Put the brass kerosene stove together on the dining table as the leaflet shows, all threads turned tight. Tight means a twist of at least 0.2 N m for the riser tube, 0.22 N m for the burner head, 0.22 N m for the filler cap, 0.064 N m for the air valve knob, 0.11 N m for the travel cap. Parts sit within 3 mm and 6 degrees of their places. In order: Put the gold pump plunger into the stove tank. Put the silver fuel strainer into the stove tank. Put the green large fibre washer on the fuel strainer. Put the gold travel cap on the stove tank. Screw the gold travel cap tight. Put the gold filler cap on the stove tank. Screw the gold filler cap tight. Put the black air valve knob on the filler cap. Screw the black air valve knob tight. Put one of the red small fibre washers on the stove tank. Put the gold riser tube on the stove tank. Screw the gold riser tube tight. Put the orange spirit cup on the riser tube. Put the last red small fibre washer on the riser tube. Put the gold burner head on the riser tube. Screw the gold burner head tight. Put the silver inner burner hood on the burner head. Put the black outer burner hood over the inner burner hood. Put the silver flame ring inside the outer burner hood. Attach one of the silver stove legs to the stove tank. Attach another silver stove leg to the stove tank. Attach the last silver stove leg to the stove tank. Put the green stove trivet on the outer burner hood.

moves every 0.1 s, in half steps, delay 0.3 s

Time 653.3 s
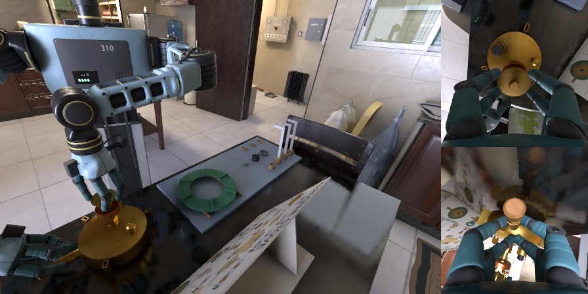C531 R411620322569563536434534567014t518484630i519514630m481505630r481495630e324558355 L433589340500600500588500453042t518529631i519470632m481470631r481528631e486524396

Ri503478489 Lm500513497
Ri503478489 L500498502500512500500
Ri503478489 L500498502500534500500
Ri503478489 L500498502500564500500
Ri503478489 L500498502500594500500
Ri503478489 L501498504500618500500
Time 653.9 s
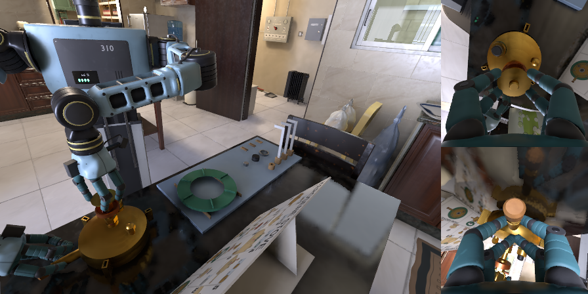C531 R411620322569563536434534567014t518484630i519514630m481505630r481495630e324558355 L433589340500600500587500451039t519527630i519472631m481472631r481527631e486524396

Ri503478489 L503498504500628500500
Ri503478489 L503498504500634500500
Ri503478489 L503498504500634500500
Ri503478489 L503498504500634500500
Ri503478489 L503498504498634500500
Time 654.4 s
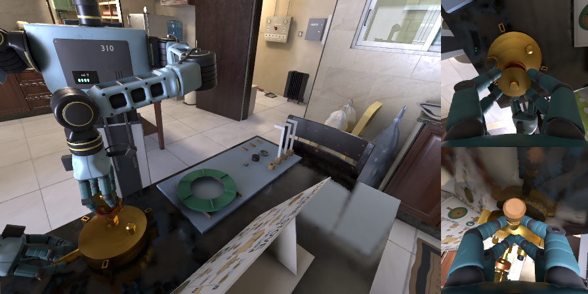C531 R411620322569563536434534567014t518484630i519514630m481505630r481495630e324558355 L433589340500600500530500405038t519527630i519472631m481472631r481527631e486524396

Ri503478489 L502498502498634500500
Ri503478489 L502498502500636500500
Ri503478489 L502498502500636500500
Ri502478489 L502498502500634500500
Ri502478489 L502498502498622500500
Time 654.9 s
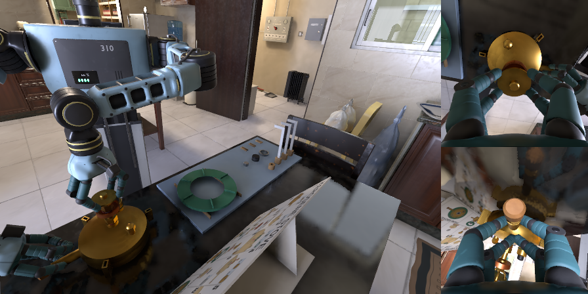C531 R411620322569563536434534567014t518484630i519514630m481505630r481495630e324558355 L433589340500600500437500422038t519527630i519472631m481472631r481527631e486524396

Ri502478489 L502498502498602500500
Ri502478489 L502498502500572500500
Ri502478489 L502498502500540500500
Ri502478489
Ri502478489
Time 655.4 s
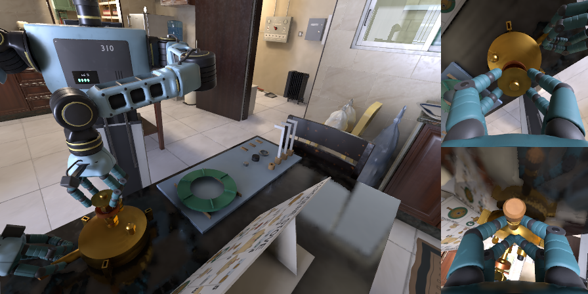C531 R411620322569563536434534567014t518484630i519514630m481505630r481495630e324558355 L433589340500600500400500499038t519527630i519472631m481472631r481527631e486524395

Ri502478489
Ri502478489
Ri502478489 L502498502498502500500t500491498i500516496m500515496r500483495
Ri502478489 L502498502498514500500t500486496i500525492m500523492r500474491
Ri502478489 L502498502500528500500t499485496i500526491m500525492r500473490
Ri502478489 L502498502500540500500t499485496
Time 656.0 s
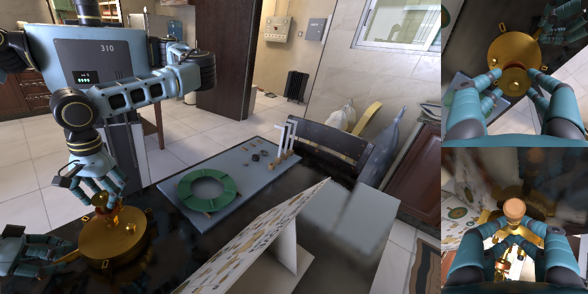C531 R411620322569563536434534567014t518484630i519514630m481505630r481495630e324558355 L433589340500600501401500511038t519527630i519472631m481472631r481527631e486524395

Ri502478489 L502498502500544500500r500472490
Ri502478489 L502498502500546500500r500473490
Ri502478489 L502498502500546500500
Ri502478489 L502498502498546500500
Ri502478489 L502498502498548500500
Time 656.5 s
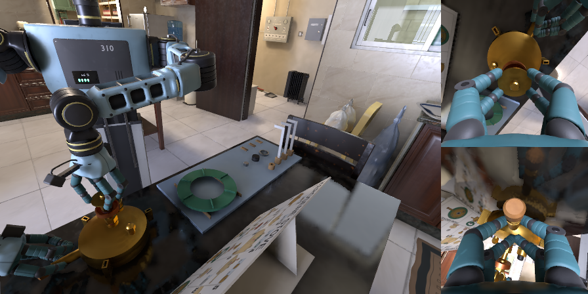C531 R411620322569563536434534567014t518484630i519514630m481505630r481495630e324558355 L433590340500600501406500533037t519527630i519473631m481473630r481527631e486524395

Ri502478489 L502498502498548500500
Ri502478489 L502498502500548500500
Ri502478489 L502498502500548500500
Ri502478489 L500498502500546500500
Ri502478489 L500498502500538500500
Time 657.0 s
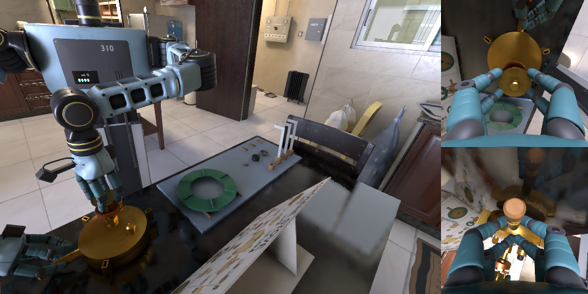C531 R411620322569563536434534567014t518484630i519514630m481505630r481495630e324558355 L433590340500600500422500563037t519527630i519473631m481474630r481527631e486524396

Ri502478489 L500498502500528500500
Ri502478489 L500498502500522500500
Ri502478489 L500498502498518500500
Ri502478489 L502498502498518500500
R500498502i502478489 L500498502500498500500
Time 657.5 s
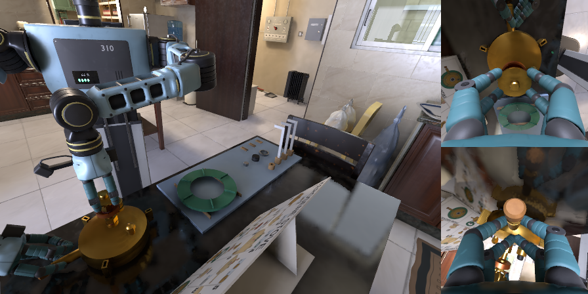C531 R411620322569563536434534567014t518484630i519515630m481505630r481495630e324558355 L433590340500600501442500581037t519527630i519473631m481474630r481527631e486524395

Ri501478489
Ri501478489
Ri501478489
Ri501478489
Ri501478489 Lt499489498i501518495m501517495r501480494
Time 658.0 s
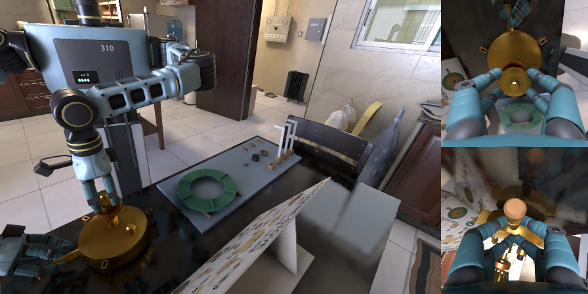C531 R411620322569563536434534568014t518484630i519515630m481505630r481495630e324558355 L433590340500600501443500582037t519527630i519473631m481474631r481527631e485524395

Ri501478489 Lt500497500i500505499m500505499r500494499
Lt500501500i500499500m500499500r500501500
Lt500503500i500497500m500497500r500503500
Lt500504500i500496500m500496500r500504500
hold
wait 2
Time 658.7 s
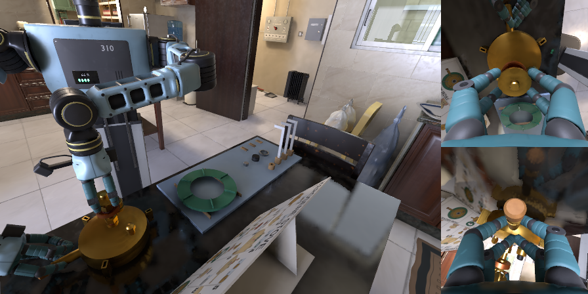C531 R411620322569563536434534568014t518484630i519515630m481505630r481495630e324558355 L433589340500600501443500582043t519529631i519470631m481471631r481530631e485524395

Lt500501500i500499500m500499500r500501500
Lt499501500
Li500499500m500499500
hold
Lt500501500
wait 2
L503490504
L503478504t500499500i500501500m500501500r500499500
L512460514500494500500t500495500i500505500m500505500r500495500
L528444530500488500500
L558448556498468502500t500496500i500505500r500495500
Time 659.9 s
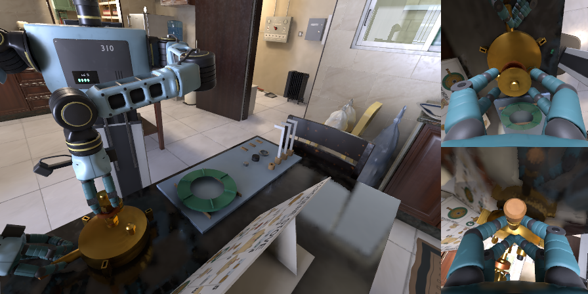C531 R411620322569563536434534568014t518484630i519515630m481505630r481495630e324558355 L433589340500600501444500583049t519533631i519467631m481468631r481532631e485524395

L588468583498444502500t500500501i500501500m500501500r500498500
L607492600498422502500t500495499i500509498m500508498r500491498
L612510608501410504500t500499500i500501500m500501500r500499500
L608520606501404504500t500493499i500510498m500510499r500489498
L603526603503402506500t500500501i500500501m500499501r500500501
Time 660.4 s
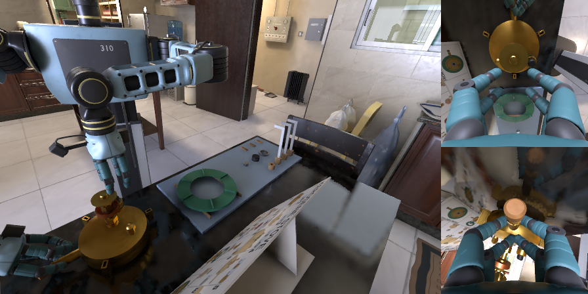C531 R411620322569563536434534568014t518484630i519515630m481505630r481495630e324558355 L441580348500600499431500573040t519528631i519472631m481472631r481528631e496520402

L598528597503402506500i500498501r500502501
L594530594503402506500r500505501
L591530590503400506500
L589530587503400506500
L587530585505400505500
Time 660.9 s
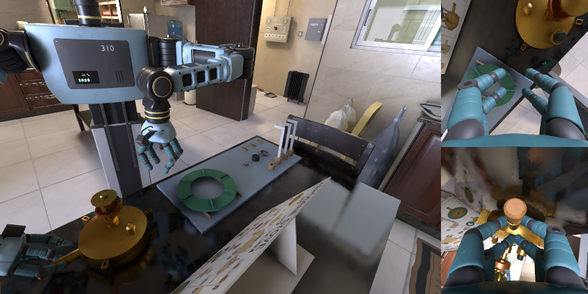C531 R411620322569563536434534568014t518484630i519515630m481505630r481495630e324558355 L464584369497600497401497514031t519525631i519477631m481477631r481522631e516522428

L585530585505402505500
L585528585505402507500
L584528583503402508500
L584530583503402508500
L585530585505404507500
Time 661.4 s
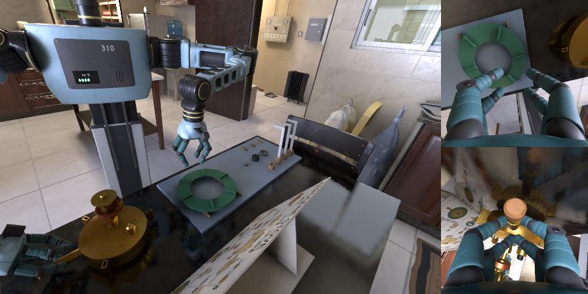C531 R411620322569563536434534568014t518484630i519515630m481505630r481495630e324558355 L482590387495600495417493444035t519526631i519475631m481475631r481525631e522524456

L587532587505404507500
Re504502499 L589532589505404507500e461494594
L593536590505404507500
L596540594505404509500
L598548597508404511500
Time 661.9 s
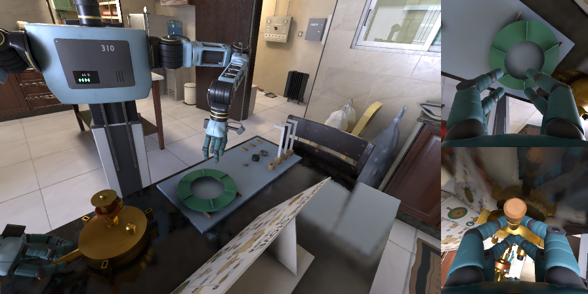C531 R411620322569563536434534568014t518484630i519515630m481505630r481495630e324558355 L500597404492599493475491404035t519526631i519475631m481475631r481525631e517523481

L603558601508406511500
L596566594507420507500e482500527
L582576581505438505500e495504511
L556570557502460502500e505506495
L531558532502478500500e512504484
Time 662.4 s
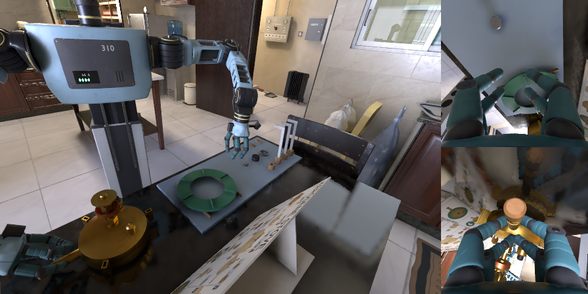C531 R411620322569563536434534568014t518484630i519515630m481505630r481495630e324558355 L521606424490599491544497410035t519526631i519475631m481475631r481525631e509521497

L512538514e510504484
L503520506e507502489
Le503502494
hold
hold
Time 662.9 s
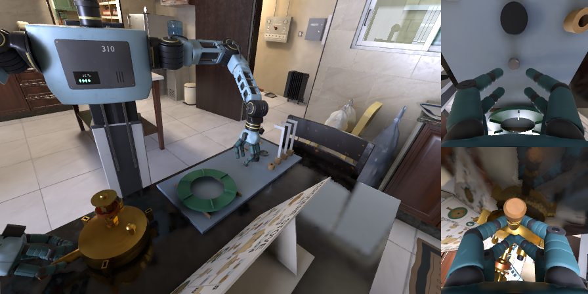C531 R411620322569563536434534568014t518484630i519515630m481505630r481495630e324559355 L533620435490599490569500428035t519526631i519475631m481475631r481525631e509522496

hold
hold
hold
L496498501
hold
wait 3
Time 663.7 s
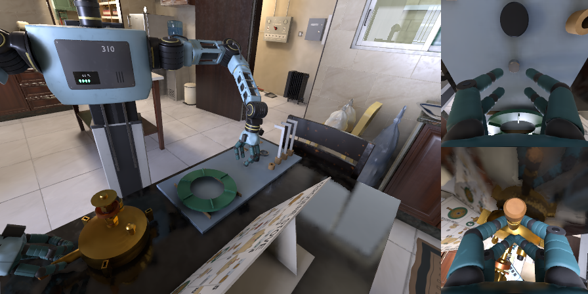C531 R411620322569563536434534567014t518484630i519515630m481505630r481495630e324559355 L533621435490599491569500428035t519526631i519475631m481475631r481525631e509522496

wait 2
L496504499
L496510499
L496522499500502502500
L496530501
L496530501
L498522502
Rt501512496i499478489 L498512502
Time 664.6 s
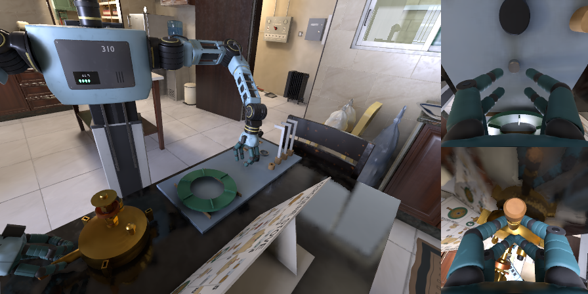C531 R411620322569563536434534567014t518484630i519515630m481505630r481495630e324559355 L532623435490599491569500428035t519526631i519475631m481475631r481525631e510522495

hold
hold
L498500500t500494500i500505500m500505500r500495500
hold
Li500505500r500495500
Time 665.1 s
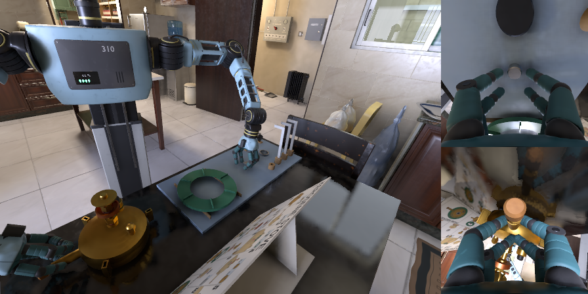C531 R411620322569563536434534567015t519484630i519515630m481505630r481495630e324559355 L532627435489599491569501427035t519526631i519475631m481475631r481525631e512523492

Lt500498499i500503499r500497499
Lt500495498i500507498m500506498r500493498
Li500507498m500506498r500493498
Lm500506499
Lt500498500i500504499m500502500r500498500
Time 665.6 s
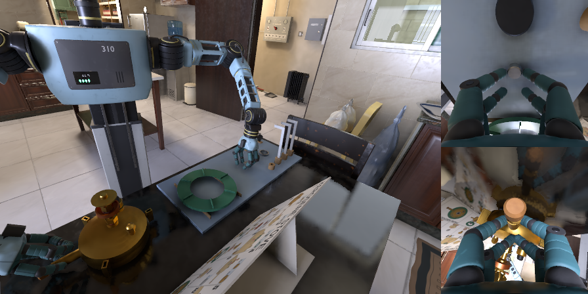C531 R411620322569563536434534567015t519484630i519515630m481505630r481495630e324559355 L532627435489599491569501427024t519520631i519480631m481480631r481520631e512523492

Lt500497500m500501500r500499500
Lm500501500
Lt500496499i500505499r500499500
Lm500502500r500498500
Li500506499
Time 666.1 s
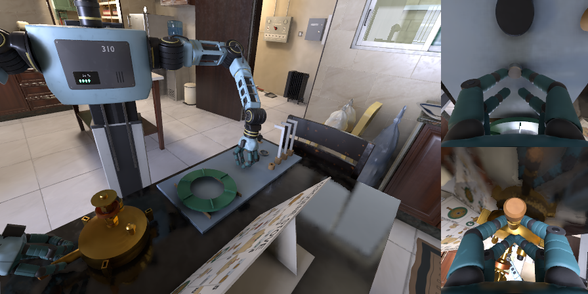C531 R411620322569563536434534567015t519484630i519515630m481505630r481495630e324559355 L532627435489599491569501427019t519518631i519482630m481485629r481514629e512523492

hold
Lt500496499
L500494502
L500482502
L493464495
L482444484
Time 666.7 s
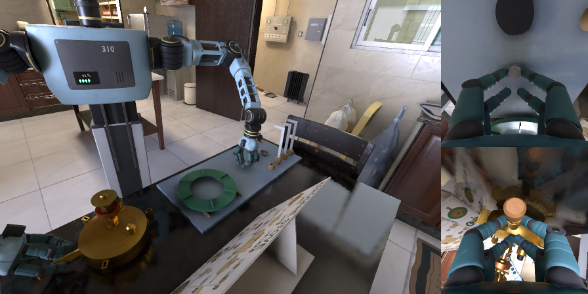C531 R411620322569563536434534567015t519484630i519515630m481505630r481495630e324559355 L532627435489599491569501427019t519517630i519483631m481487629r481512629e512523492

Re502500502 L463430467e483496525
L442424447
L424426432
L414432421500500500500
L410438416
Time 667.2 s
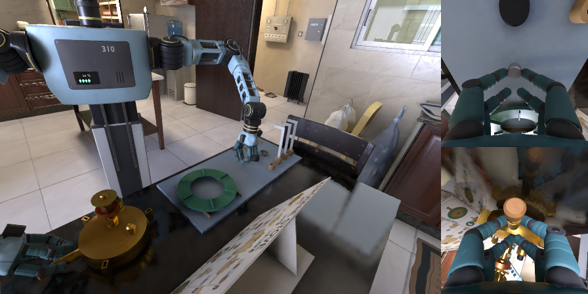C531 R411620322569563536434534567015t519484630i519515630m481505630r481495630e324559355 L529619432489599491569500427018t519517630i519482631m481487629r481512629e509522496

L407444414
L405448414
L405450412
L403452413
L403454413
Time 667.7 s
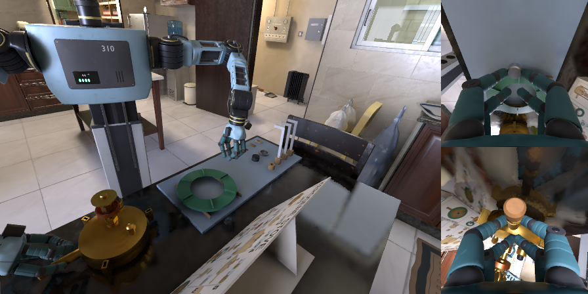C531 R411620322569563536434534567015t519484630i519515630m481505630r481495630e324559355 L512605416490599491569500428018t519517630i519482631m481487629r481512629e512522492

L403454413e535502390
L405454412e528494379
L405456412
L405456414
Rt499512495i501478489 L403456413i500507498m500501500r500499500
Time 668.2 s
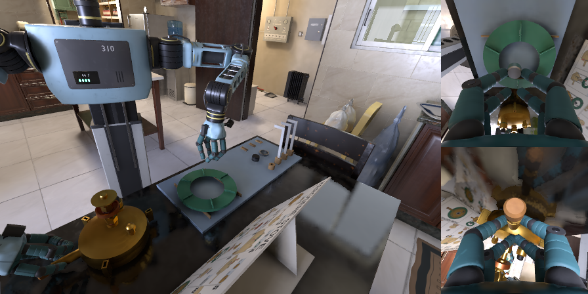C531 R411620322569563536434534567015t519484630i519515630m481505630r481495630e324559355 L492595397490599491569500428018t519517630i519482631m481487629r481512629e520524473

Ri501478489 L403456413
Ri501478489 L403456413
Ri501478489 L403456413
Rt500512496i501478489 L403458413
Ri501478489 L403460413e441478381
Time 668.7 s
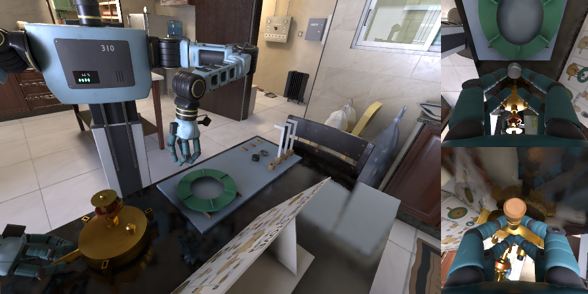C531 R411620322569563536434534567014t518484630i519515630m481505630r481495630e324558355 L473586378490599491569500427018t519517630i519483631m481488629r481512629e521522445

Ri501478489 L403462411
Ri501478489 L403464411
Ri501478489 L403472411
Ri501478489 L402478409
L412498417
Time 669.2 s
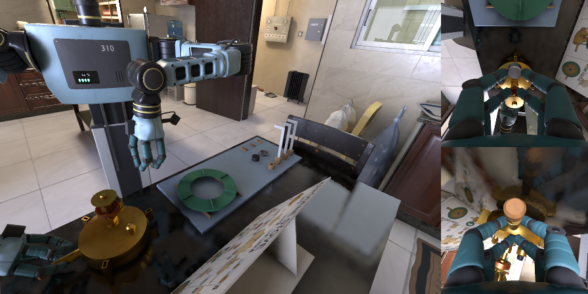C531 R411620322569563536434534567015t518484630i519515630m481505630r481495630e324558355 L452577358490599491569501427018t519517630i519483631m481488629r481511629e511518418

L428522433
L452540456
L477542477
L493532493
L502518500
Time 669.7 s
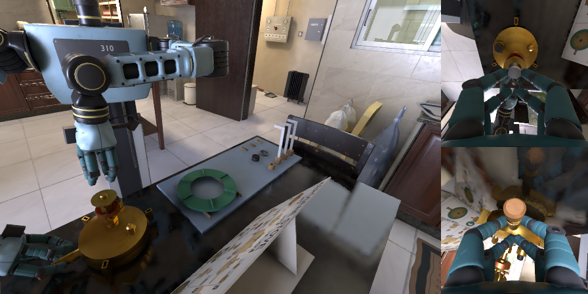C531 R411620322569563536434534567015t518484630i519514630m481505630r481495630e324558355 L433575340490599492569501427018t519517630i519483631m481488629r481511629e492517399

hold
hold
hold
hold
hold
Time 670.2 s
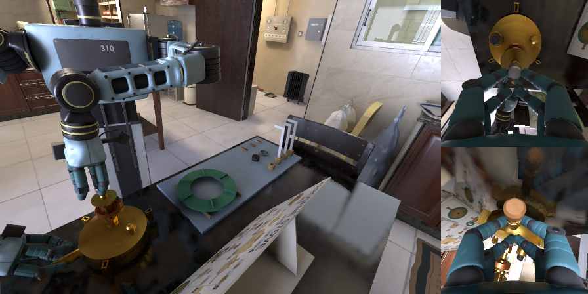C531 R411620322569563536434534567015t518484630i519514630m481505630r481495630e324558355 L430581337490599491569501427018t519517630i519483631m481488629r481511629e488520397

L503500504
L505500503
hold
hold
hold
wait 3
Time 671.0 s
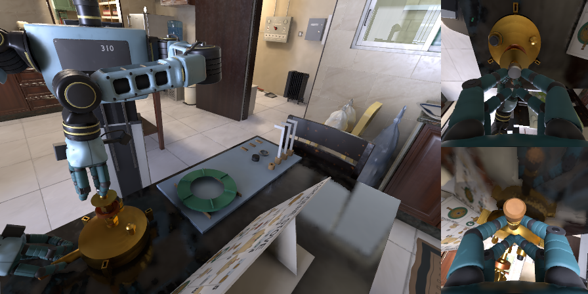C531 R411620322569563536434534567015t518484630i519514630m481505630r481495630e324558355 L430581337490599491569500427018t519517630i519483631m481488629r481511629e489520397

L501500504500502498500
L499504504502504498500
L498506502
L498508502
L498510502500502500500
L501512504
L501514504
L501514504
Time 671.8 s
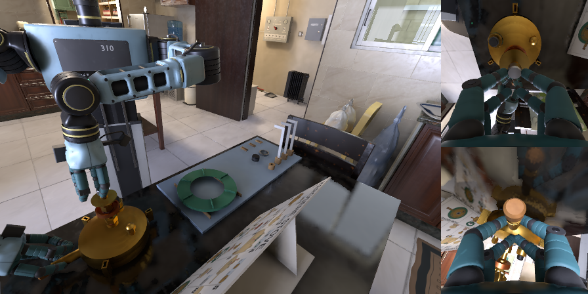C531 R411620322569563536434534567015t518484630i519514630m481505630r481495630e324558355 L430582337490599492568500426018t519517630i519483631m481488629r481511629e488521397

L500514502
L500512502
L500510502
hold
L500498502
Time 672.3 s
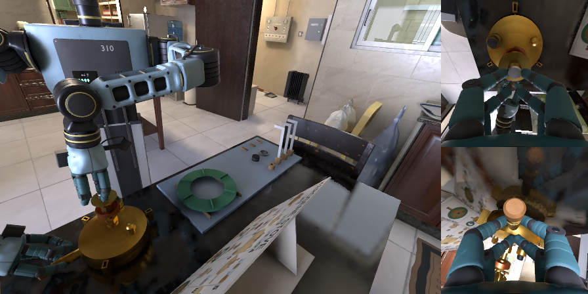C531 R411620322569563536434534567015t518484630i519514630m481505630r481495630e324558355 L430585337490599492567500426018t519517630i519483631m481488629r481511629e488522397

hold
hold
hold
hold
hold
Lt500498500i500505499
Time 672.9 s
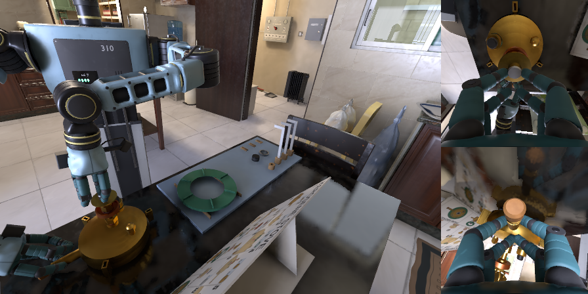C531 R411620322569563536434534567015t518484630i519514630m481505630r481495630e324558355 L430586337490599492567500426018t519517631i519483631m481488629r481511629e488522397

Lt500499500i500501500
Lt500501500i500499500m500499500r500501500
Lt500503500i500496500m500496500r500504500
Lt500505500i500494500m500493501r500507501
Lt500506500m500491501r500509501
Lt500503500r500508501
